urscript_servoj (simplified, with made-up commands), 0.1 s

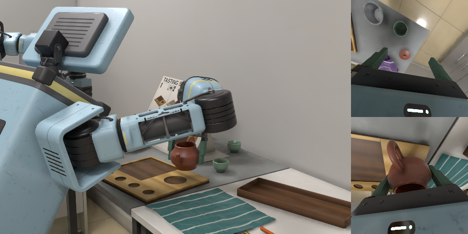R joints 142 42 -102 103 -69 98 42, 475 -220 80, -23 -9 -97, 30 -95 1, 95. L joints 6 128 43 120 123 -81 51, 423 280 166, 0 0 -100, 0 100 0, 110. Torso joints 287. Base. Camera -592 -1235 579, 69 68 -24, 70 -71 0
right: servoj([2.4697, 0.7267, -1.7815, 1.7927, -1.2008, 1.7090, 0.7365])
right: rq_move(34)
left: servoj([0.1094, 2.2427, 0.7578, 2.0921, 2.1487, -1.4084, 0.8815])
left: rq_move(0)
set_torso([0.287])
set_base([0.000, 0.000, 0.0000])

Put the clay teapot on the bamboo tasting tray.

right: servoj([2.4762, 0.7777, -1.7870, 1.8706, -1.1481, 1.6429, 1.0446])
right: rq_move(74)
left: servoj([0.1089, 2.2424, 0.7572, 2.0924, 2.1479, -1.4081, 0.8814])
